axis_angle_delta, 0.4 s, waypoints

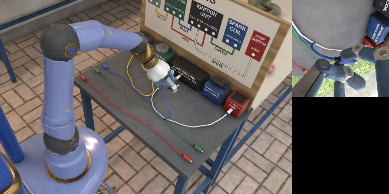R 505 -95 117, 36 -46 -81, 63 -53 57, 19, tips 0 28 100, 12 2 131, -11 4 132. Base. Camera -163 -535 910, 52 44 -73, 69 -72 5

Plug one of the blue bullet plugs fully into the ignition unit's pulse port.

position: 4.3 8.1 -5.3; rotation: -0.14 0.16 0.98 24.9; gripper: 0.4; thumb: 0.0 0.0 0.0; index: -1.1 -0.1 -0.7; middle: 1.0 -0.2 -0.5
base: 0.0 0.0 0.0
